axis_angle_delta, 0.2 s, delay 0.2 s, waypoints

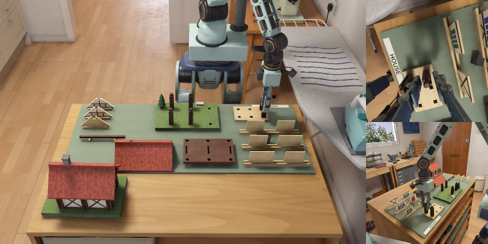R 394 213 86, 1 1 -100, 100 1 1, 31. Base. Camera 1638 -92 1069, -75 -2 -66, -2 100 0

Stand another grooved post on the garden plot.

position: -0.1 0.0 0.0; rotation: 0.57 -0.39 0.72 0.8; gripper: 1.2
base: 0.0 0.0 0.0
